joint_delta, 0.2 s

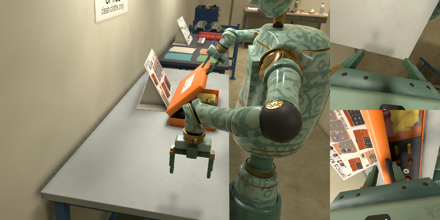R joints 90 120 -95 132 -119 64 -93, 297 -491 253, 48 0 -88, -88 -1 -48, 40. L joints 35 86 -58 133 95 -87 -13, 279 360 139, 0 -1 -100, -100 -4 0, 110. Torso joints 428. Base. Camera 225 1215 726, 16 -90 -40, -98 -19 5

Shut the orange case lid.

R499539452513496439498502 L499498499498499500500500 B500500500
